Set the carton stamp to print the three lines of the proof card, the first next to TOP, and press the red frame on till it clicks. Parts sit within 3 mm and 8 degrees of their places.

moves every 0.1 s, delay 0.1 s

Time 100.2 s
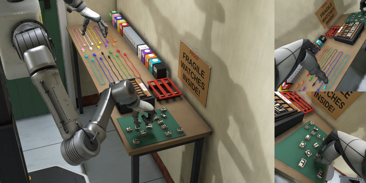C535 R503756553493600497591508540014t515530634i516573636m506547580r489543571e449706463 L437709691500600500400500508104t509510633i525388635m506387635r489387631e340619722

R501503497
R499501499
hold
hold
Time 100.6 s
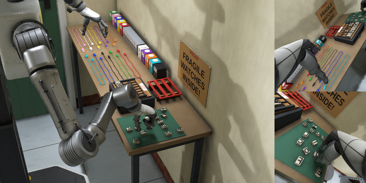C535 R504758551493600497591507540014t515530634i516573636m506547580r489543571e448705461 L437709691500600500400500508104t509510633i525388635m506387635r489387631e340619722

hold
R499504499t500498500i500501500
R498510499
R498514499t500499500
R499514499
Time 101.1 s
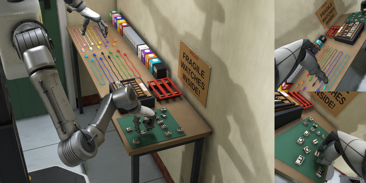C535 R504761551493600497591507540016t515528634i516574636m506547580r489543571e447706461 L437709691500600500400500508104t509510633i525388635m506387635r489387631e340619722

R499509499
hold
hold
Rt500503500i500495500
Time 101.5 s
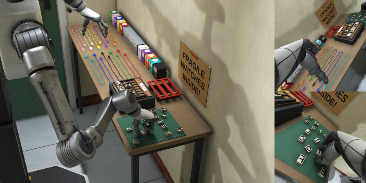C535 R503763551494600497591507540016t515528634i516573636m506547580r489543571e446707462 L437709691500600500400500508104t509510633i525388635m506387635r489387631e340619722

Rt501505500i500494500
Ri501493499
Rt501504500i501493499
Rt500502499i501495499
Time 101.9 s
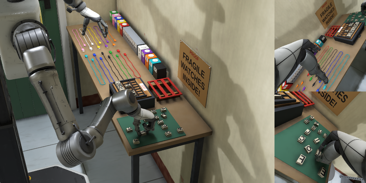C535 R503764551494600497591507540011t515531634i517569636m506547580r489543571e446707462 L437709691500600500400500508104t509510633i525388635m506387635r489387631e340619722

Rt501507498i501492498m500500497r500500498
R500500499t501509497i501491497r500500497
R500499499t501509498m500500497r500500497
R500498499t501509498m500500497r500500497
R500497499t501509498i501492498m500500497r500500497
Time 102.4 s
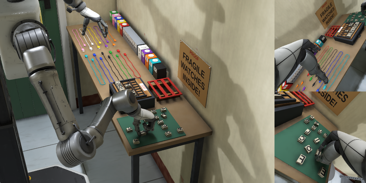C535 R503764551493600497591507540010t515531634i517568635m506547577r489543568e446707462 L437709691500600500400500508104t509510633i525388635m506387635r489387631e340619722

R499491500t501509498m500500497r500500497
R499482501t501509498m500500497r500501497
R497472511
R493465526t501509498m500500497r500501497
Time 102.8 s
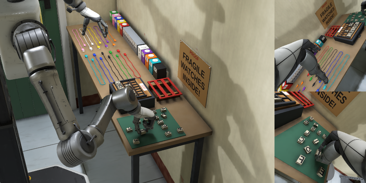C535 R503760551494600497591507540010t515531634i517568635m507548574r489544564e447706461 L437709691500600500400500508104t509510633i525388635m506387635r489387631e340619722

R490465540500501500500e525510533
R488470548500502500500t501509498m500500497r500501498e526515544
R488478553500502500500e524518552
R487484555t501509498m500501497r500501499e521518557
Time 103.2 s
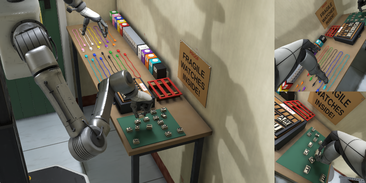C535 R500747566494600497592507539010t515532634i517568635m507548570r489545561e455710473 L437709691500600500400500508104t509510633i525388635m506387635r489387631e340619722

R486488555500501500500e518516560
R486491555500502500500e514513560
R486494556e510510561
R486496556500501500500e507507560
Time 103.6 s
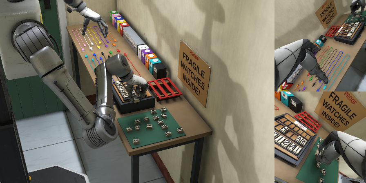C535 R495742589494600497593507536010t515532634i517568635m507549567r489546560e463717497 L437709691500600500400500508104t509510633i525388635m506387635r489387631e340619722

R487499551e504505554
R489501544501501500500e502503545
R492502530
R496502513
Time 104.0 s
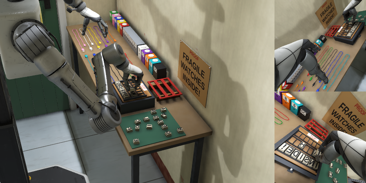C535 R490741611493600497593507535010t515532634i517568635m507549567r489546560e465719519 L437709691500600500400500508104t509510633i525388635m506387635r489387631e340619722

R499501502
hold
hold
hold
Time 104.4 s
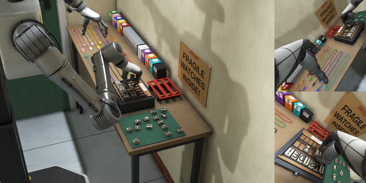C535 R489742614493600498593507535010t515532634i517568635m507549567r489546560e464719523 L437709691500600500400500508104t509510633i525388635m506387635r489387631e340619722

R499506499500502500500
R499512499500503500500
R499514499
R500512499500501500500
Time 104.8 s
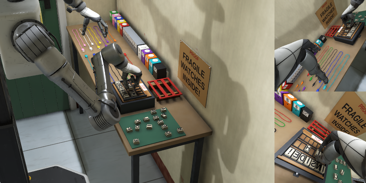C535 R489745615493600498594507533010t515532634i517568635m507549567r489546560e463720523 L437709691500600500400500508104t509510633i525388635m506387635r489387631e340619722

R500507499
hold
hold
Rt501505499i501496499
Rt500499500i500499500
